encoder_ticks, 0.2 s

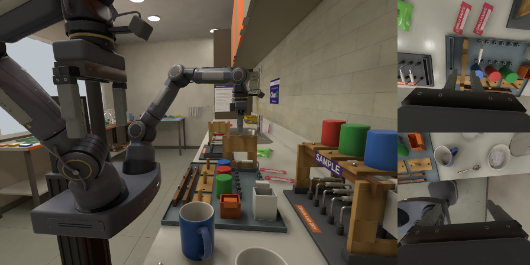R joints -18 -19 -21 96 -27 100 -8, 260 -385 304, 0 0 -100, 0 -100 0, 110. L joints -9 34 11 68 -25 85 22, 539 153 206, 0 0 -100, 0 -100 0, 30. Torso joints 533. Base. Camera 467 -680 341, -13 98 -18, 99 13 -3
1844,1830,1807,3136,1737,3189,1960,110,1949,2440,2173,2822,1762,3018,2294,30,533,0,0,2048

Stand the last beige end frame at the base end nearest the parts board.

1844,1830,1807,3136,1737,3189,1960,110,1958,2445,2169,2860,1759,2974,2300,30,533,0,0,2048
